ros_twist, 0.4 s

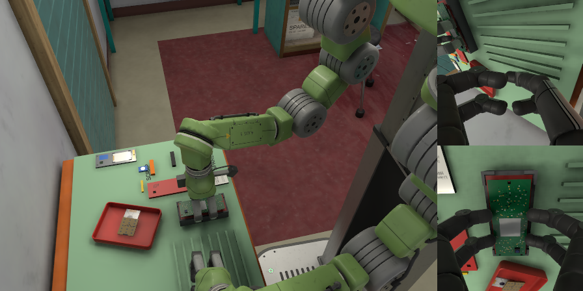R 397 -70 864, 0 0 -100, -5 100 0, 38, tips 19 -28 131, 18 27 130, -18 27 130, -18 -27 130. L 430 141 911, 20 -61 -77, 16 79 -59, 0, tips 0 0 147, 18 -11 108, -18 -11 109, -18 11 109. Base. Camera 434 463 1664, -11 -67 -73, -98 18 -2

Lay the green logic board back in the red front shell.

right_twist: {linear: {x: -0.003, y: 0.001, z: -0.005}, angular: {x: 0.00, y: 0.00, z: 0.00}}
right_gripper: {position: 0.024}
right_thumb: {thumb_x: 0.000, thumb_y: -0.004, thumb_z: 0.001}
right_index: {index_x: 0.000, index_y: 0.007, index_z: 0.003}
right_middle: {middle_x: 0.000, middle_y: 0.006, middle_z: 0.003}
right_ring: {ring_x: 0.000, ring_y: -0.007, ring_z: 0.003}
left_twist: {linear: {x: 0.000, y: 0.000, z: 0.000}, angular: {x: 0.00, y: 0.00, z: 0.00}}
left_gripper: {position: 0.001}
left_thumb: {thumb_x: 0.000, thumb_y: 0.000, thumb_z: 0.000}
left_index: {index_x: 0.000, index_y: 0.000, index_z: 0.000}
left_middle: {middle_x: 0.000, middle_y: 0.000, middle_z: 0.000}
left_ring: {ring_x: 0.000, ring_y: 0.000, ring_z: 0.000}
cmd_vel: {linear: {x: 0.000, y: 0.000}, angular: {z: 0.000}}
